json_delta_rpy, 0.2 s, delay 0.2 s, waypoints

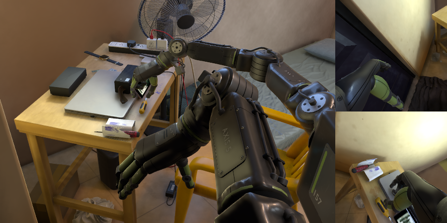R 487 -638 89, 19 -9 -98, 96 23 16, 23, tips 15 21 124, 15 73 125, 6 43 74, -10 40 66, -21 39 60. L 426 -18 275, 0 0 -100, -100 0 0, 96, tips 15 12 123, 21 -106 124, 4 -106 125, -13 -107 122, -28 -104 102. Camera 425 415 721, -3 -83 -56, -100 2 2

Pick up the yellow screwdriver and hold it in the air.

{"right": {"position": {"x": -5.9, "y": -35.0, "z": 0.0}, "rotation": {"roll": 5.0, "pitch": 3.9, "yaw": -15.1}, "thumb": {"thumb_x": 0.2, "thumb_y": -0.5, "thumb_z": 0.0}, "index": {"index_x": 0.1, "index_y": 0.6, "index_z": 0.1}, "middle": {"middle_x": 0.0, "middle_y": 0.1, "middle_z": 0.2}, "ring": {"ring_x": 0.0, "ring_y": 0.0, "ring_z": -0.1}, "little": {"little_x": 0.2, "little_y": 0.0, "little_z": 0.1}}, "left": {"position": {"x": -0.2, "y": -0.2, "z": 0.4}, "rotation": {"roll": -0.1, "pitch": 0.0, "yaw": 0.0}}}
